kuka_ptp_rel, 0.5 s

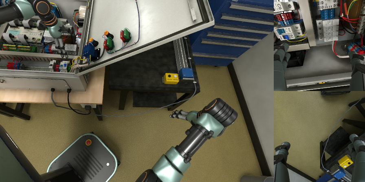R joints 25 0 84 0 -110 -90, 544 -237 915, 0 0 -100, 0 100 0, 126, tips 0 -75 146, 12 74 147, -12 74 147. L joints -4 54 90 61 -76 -147, 441 494 883, 17 -12 -98, 82 57 7, 126, tips 0 75 145, 12 -74 147, -12 -74 147. Torso joints 798. Camera 241 -80 1535, 38 17 -91, 68 -72 15

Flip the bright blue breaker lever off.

L: PTP_REL {A1 1.88, A2 -6.48, A3 -6.04, A4 -5.30, A5 1.66, A6 -4.82}
